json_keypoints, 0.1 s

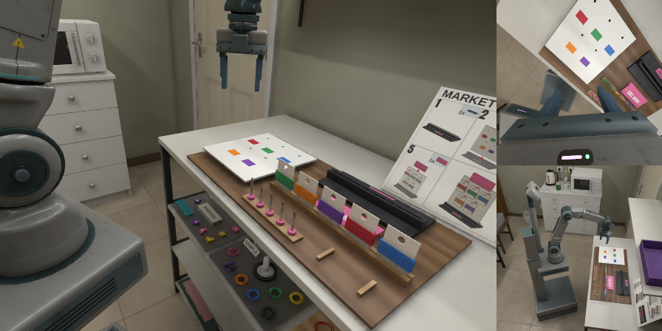R 521 -93 254, 0 0 -100, 43 -90 0, 69. Base. Camera -79 -477 409, 76 45 -47, 53 -85 5
{"arm": {"points": [521.1, -92.6, 374.0, 502.1, -52.2, 254.0, 540.0, -132.8, 254.0]}, "base": [0.0, 0.0, 0.000]}

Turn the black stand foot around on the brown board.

{"arm": {"points": [543.3, -136.8, 356.9, 521.2, -100.3, 237.0, 565.3, -173.0, 236.9]}}
